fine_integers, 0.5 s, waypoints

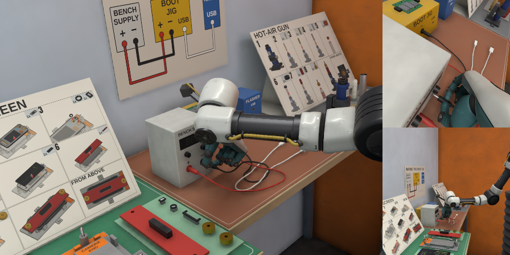R 460 -466 34, 39 11 -91, -41 -86 -29, 0, tips 19 35 106, 19 54 108, 7 45 62, -10 43 56, -22 42 51. Base. Camera 228 352 514, 29 -87 -40, -96 -28 -9
45977,-46568,3444,-27937,7035,-5339,0,1896,3520,10639,1937,5436,10830,682,4479,6245,-1013,4319,5566,-2168,4156,5052,0,0,0

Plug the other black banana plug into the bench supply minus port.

45343,-46045,3354,-27715,7997,-3756,0,2107,4273,10290,2044,4736,10330,680,4481,6299,-1020,4282,5575,-2125,4156,5054,5,-2,0
